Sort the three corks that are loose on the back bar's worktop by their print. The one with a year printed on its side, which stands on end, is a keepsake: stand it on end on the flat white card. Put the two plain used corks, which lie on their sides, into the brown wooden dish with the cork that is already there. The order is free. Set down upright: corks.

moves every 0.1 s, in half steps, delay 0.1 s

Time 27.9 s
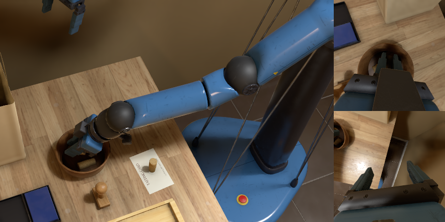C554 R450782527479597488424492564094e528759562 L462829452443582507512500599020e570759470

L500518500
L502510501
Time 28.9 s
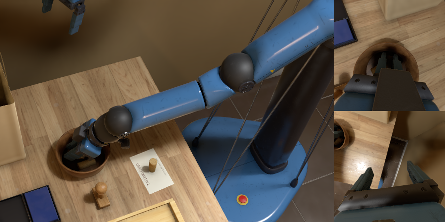C554 R450782527479597488424492564094e528759562 L461833452443582507512500599025e566756469

hold
hold
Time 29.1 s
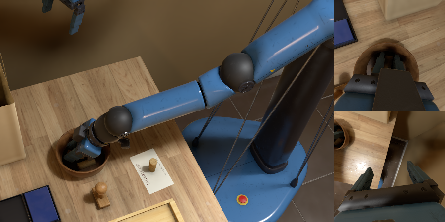C554 R450782527479597488424492564094e528759562 L461833452443582507512500599028e566756469

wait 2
L506478499
L513454499
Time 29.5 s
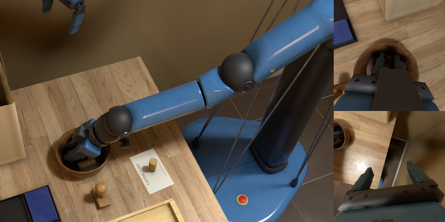C554 R450782527479597488424492564094e528759562 L461832452443582507512500599028e566756469

L524432496
L536420492
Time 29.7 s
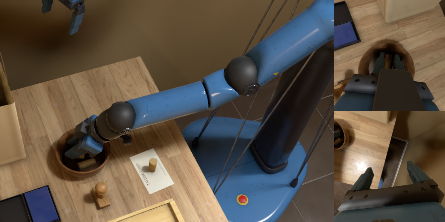C554 R449782527479597488424492564094e528759562 L464824451443582507512500599028e573762471

L552424485
L565436479
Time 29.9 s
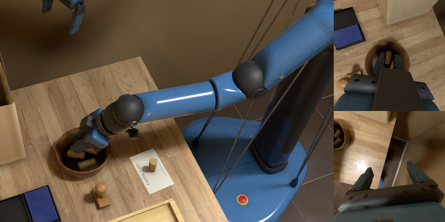C554 R450782527479597488424492564094e528759562 L468817450443582507512500599028e576765471

L559454480
L543472484
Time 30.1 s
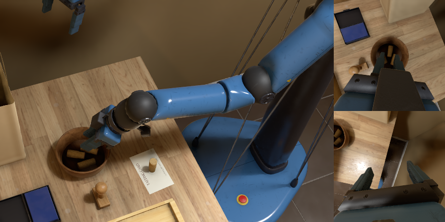C554 R450782527479597488424492564094e528759562 L476809448443582507512500599028e584771471

L522486490
hold
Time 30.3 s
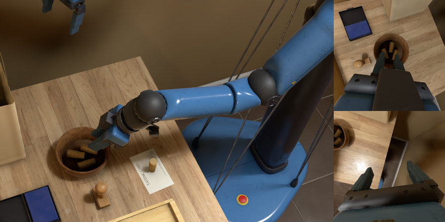C554 R450782527479597488424492564094e528759562 L479808446443582507512500599028e586772471

hold
hold
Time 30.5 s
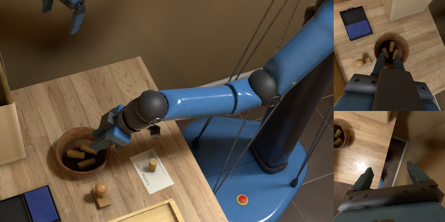C554 R450782527479597488424492564094e528759562 L479808446443582507512500599028e586772471

hold
hold
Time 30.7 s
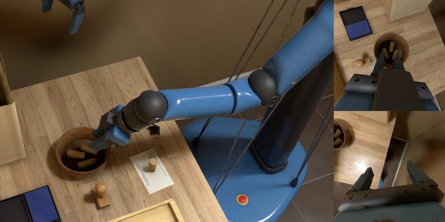C554 R450782527479597488424492564094e528759562 L479808446443582507512500599028e586772471

hold
hold
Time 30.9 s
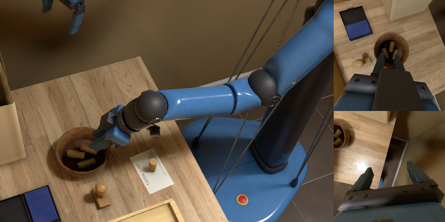C554 R450782527479597488424492564094e528759562 L479808446443582507512500599028e586772471

hold
hold
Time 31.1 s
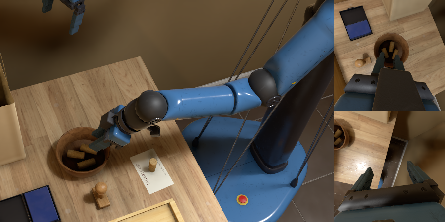C554 R450782527479597488424492564094e528759562 L479808446443582507512500599028e586772471

hold
hold
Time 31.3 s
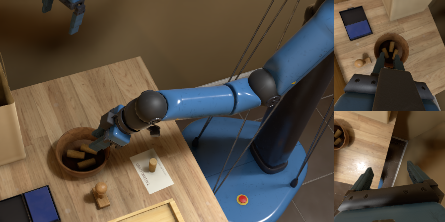C554 R450782527479597488424492564094e528759562 L479808446443582507512500599028e586772471

done
